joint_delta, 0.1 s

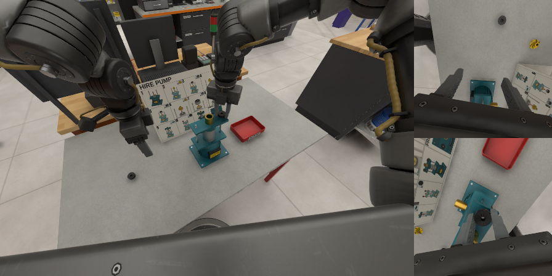R joints 126 9 -127 100 -54 30 25, 524 -112 231, 0 0 -100, -44 -90 0, 30. L joints 124 24 -104 131 -69 23 122, 395 151 258, 0 0 -100, 97 26 0, 76. Torso joints 718. Base. Head -6 53. Camera 124 -8 606, 60 -7 -79, -11 -99 0

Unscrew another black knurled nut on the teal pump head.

R502498494501508501205489 L499500500500500499500500 B500500500
